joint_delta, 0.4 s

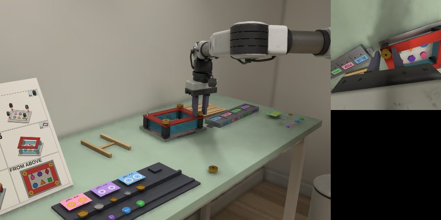R joints -62 94 103 104 90 76 -26, 725 96 72, 0 0 -100, 27 96 0, 32. Torso joints 687. Base. Camera -21 1127 499, 63 -71 -32, -74 -67 3

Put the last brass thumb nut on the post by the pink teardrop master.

R491517482510481513492500 B500500500
